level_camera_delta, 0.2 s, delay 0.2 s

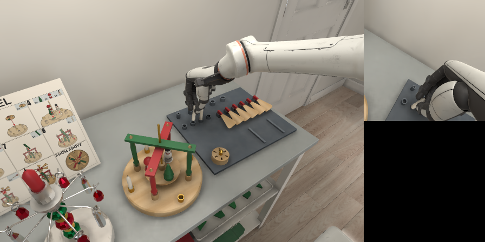R 52 519 629, -7 100 1, -48 -4 87, 0, tips 21 54 176, 34 77 178, 9 74 178, -14 59 84, -31 57 76. Base. Camera 644, 1 68 73, 100 -1 0

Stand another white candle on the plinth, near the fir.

R515477411500529499501t501507498i499495499m499498499r500501496l501502497 B500500500
